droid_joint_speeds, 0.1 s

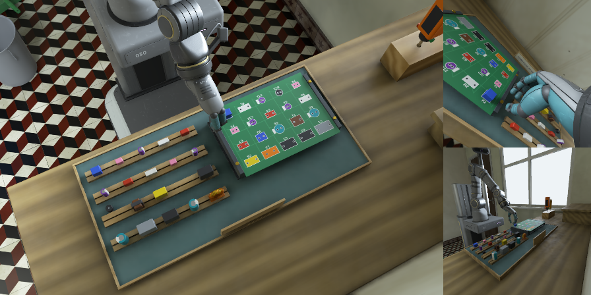R joints -26 1 -22 134 -20 9 25, 445 25 83, -1 0 -100, 100 -4 -1, 19, tips 13 23 104, 21 55 105, 6 55 105. Torso joints 538. Base. Camera 778 -122 796, -34 17 -92, 44 90 1

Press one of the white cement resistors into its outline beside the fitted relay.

[0.80, 0.15, 0.17, -0.21, 2.41, 0.19, -2.95, 0.76, 0.000, 0.000, 0.000, 0.000, 0.000, 0.000, 0.000, 0.000, 0.000, 0.000, 0.000, 0.000, 0.00]
